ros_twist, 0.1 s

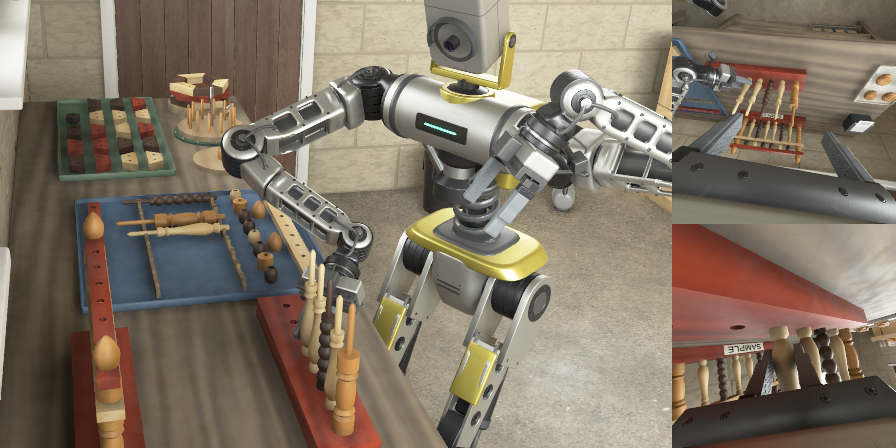R 438 4 78, 82 27 -50, -31 95 0, 28. L 367 274 395, 41 -34 -85, 64 77 0, 110. Base. Camera 1392 913 918, -67 -61 -43, -69 72 6

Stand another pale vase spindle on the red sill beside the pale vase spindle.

right_twist: {linear: {x: 0.000, y: 0.000, z: 0.000}, angular: {x: 0.00, y: 0.00, z: 0.00}}
right_gripper: {position: 0.000}
left_twist: {linear: {x: 0.000, y: 0.000, z: 0.000}, angular: {x: 0.00, y: 0.00, z: 0.00}}
left_gripper: {position: 0.110}
cmd_vel: {linear: {x: 0.000, y: 0.000}, angular: {z: 0.00}}
